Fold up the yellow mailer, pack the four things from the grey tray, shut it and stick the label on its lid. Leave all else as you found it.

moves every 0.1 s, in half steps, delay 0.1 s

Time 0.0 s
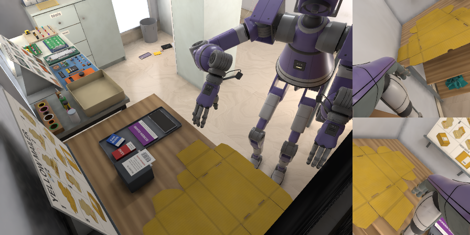C546 R518678424500600500440500420096t515488623i521606624m504606625r487607622e518658512 L616698387500600500560500580096t515512623i521394624m504394625r487393622e656707443

hold
L493500505e505500497
L480500515e514500493
L467500525e517500488
L454500534e517498483
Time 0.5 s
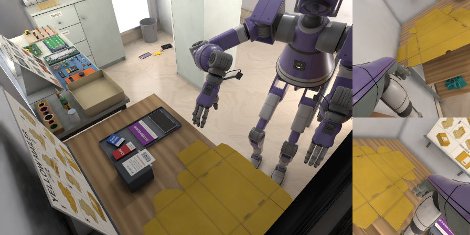C546 R519678424500600500440500420096t515488623i521606624m504606625r487607622e518658512 L613698389500600500560500580096t515512623i521394624m504394625r487393622e658707443

L455500533e514496480
L463500529e511494480
L478500518e507496485
hold
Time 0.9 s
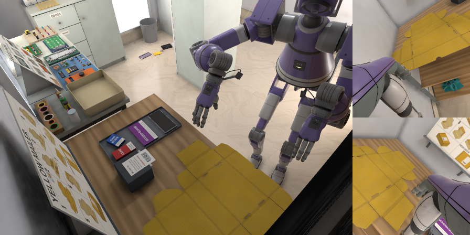C546 R518678424500600500440500420096t515488623i521606624m504606625r487607622e518658512 L605698396500600500560500580096t515512623i521394624m504394625r487393622e661706439

hold
L500500500
hold
R500494500e499490502 L500494500
R500480500e496470505 L498480499e499484502
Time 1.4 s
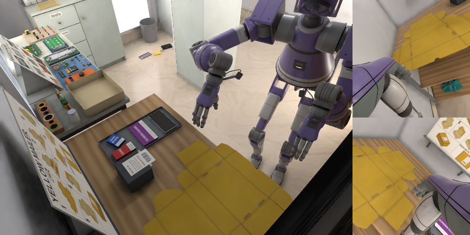C546 R519678424500600500440500420096t515488623i521606624m504606625r487607622e518658512 L604698396500600500560500580096t515512623i521394624m504394625r487393622e661706438

R500464500499500502500e496448507 L498464499499500502500e499468502
R500450500e498436509 L500452500e499456502
R500440500e501432506 L500442500e494450498
R500442500e502434507 L498444499500500500500e496448499
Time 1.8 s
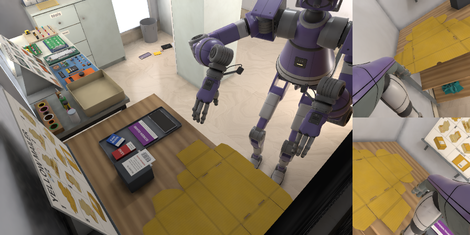C546 R519670424499600499440499420096t515488623i521606624m504606625r487607622e517648513 L604691396499600499560501580096t515512623i521394624m504394625r487393622e660700438

R500452500499500502500e504440508 L498452499e503450505
R500456500e506442508 L500456500499500502500e508450509
R500454500e506442508 L502456501e508450509
R500456500e509444508 L500456500e506450508
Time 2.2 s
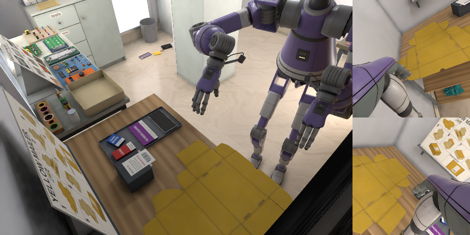C546 R518659424498600499440498420096t515488623i521606624m504606625r487607622e518634514 L603679396499600499560502580096t515512623i521394624m504394625r487393622e660688438

R500458500e511444509 L500458500e507448511
R500464500e512444510 L500462500e510448513
R500474500501500498500e515446510 L502474501501500498500e514452517
Re516456508 L502488501503500497500e519458521
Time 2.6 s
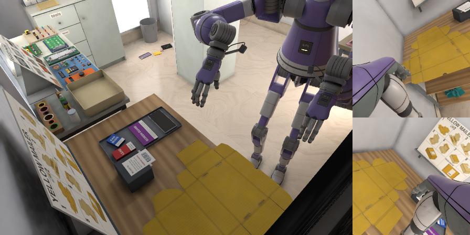C546 R518649424498600499440498420096t515488623i521606624m504606625r487607622e520622516 L604670396498600499560502580096t515512623i521394624m504394625r487393622e662677440

R500508500501500498500 L502504501e513480516
R500512500501500498500 L502506501
hold
R500490500
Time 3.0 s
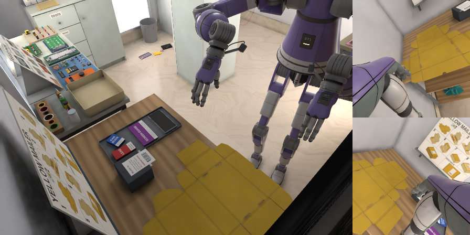C546 R519650424500600500440500420096t515488623i521606624m504606625r487607622e523617517 L604670396500600500560499580096t515512623i521394624m504394625r487393622e665672444

L500494500500500500500
L500498500 B501500500
B507500501
B514501502
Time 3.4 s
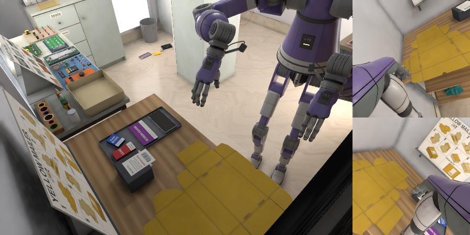C546 R519649424500600500440500420096t515488623i521606624m504606625r487607622e522617517 L604669396500600500560500580096t515512623i521394624m504394625r487393622e664672443

B514501502
hold
B502500500
B501500500
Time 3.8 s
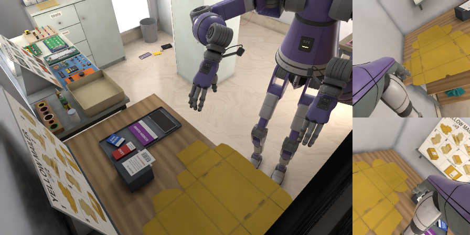C546 R516650418500600500441500420096t515488623i521606624m504606625r487607622e520617512 L601670391500600501559499580096t515512623i521394624m504394625r487393622e662672439

B502500500
B503500501
B504500501
B505500501
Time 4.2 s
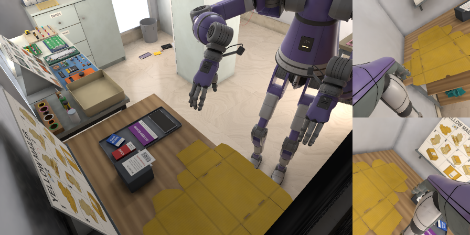C546 R516649418500600500441500420096t515488623i521606624m504606625r487607622e519617512 L601669391500600500559500580096t515512623i521394624m504394625r487393622e661672439

B506501500
B507501501
B508501501
B509500501
